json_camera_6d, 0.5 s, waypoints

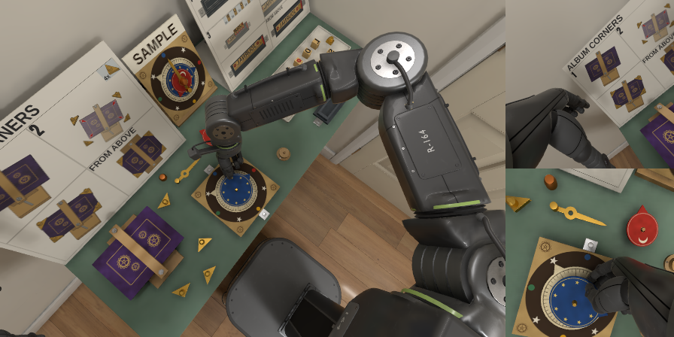R -50 29 652, 29 86 41, -32 -32 89, 0, tips 18 53 94, 20 64 106, 5 62 105, -8 34 56, -18 33 50. L -340 210 361, -8 27 96, 78 61 -11, 81, tips 13 10 103, 18 -89 104, 3 -90 105, -11 -90 102, -24 -88 86. Base. Camera 685, 8 -27 -96
{"right": {"position": [-0.050, 0.029, 0.652], "rotation": [-0.899, 0.397, -0.185, -0.324, -0.318, 0.891], "gripper": 0.000, "thumb": [0.018, 0.053, 0.094], "index": [0.020, 0.064, 0.106], "middle": [0.005, 0.062, 0.105], "ring": [-0.008, 0.034, 0.056], "little": [-0.018, 0.033, 0.050]}, "left": {"position": [-0.340, 0.210, 0.361], "rotation": [0.616, -0.744, 0.259, 0.784, 0.611, -0.109], "gripper": 0.081, "thumb": [0.013, 0.010, 0.103], "index": [0.018, -0.089, 0.104], "middle": [0.003, -0.090, 0.105], "ring": [-0.011, -0.090, 0.102], "little": [-0.024, -0.088, 0.086]}, "base": [0.000, 0.000, 0.000]}

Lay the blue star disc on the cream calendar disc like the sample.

{"right": {"position": [-0.058, 0.011, 0.654], "rotation": [-0.901, 0.393, -0.184, -0.321, -0.318, 0.892], "gripper": 0.006, "thumb": [0.018, 0.050, 0.095], "index": [0.020, 0.064, 0.106], "middle": [0.005, 0.070, 0.106], "ring": [-0.008, 0.033, 0.055], "little": [-0.017, 0.033, 0.051]}, "left": {"position": [-0.340, 0.210, 0.361], "rotation": [0.616, -0.744, 0.259, 0.784, 0.611, -0.108], "gripper": 0.081, "thumb": [0.013, 0.010, 0.103], "index": [0.018, -0.089, 0.104], "middle": [0.003, -0.090, 0.105], "ring": [-0.011, -0.090, 0.102], "little": [-0.024, -0.088, 0.086]}, "base": [0.000, 0.000, 0.000]}
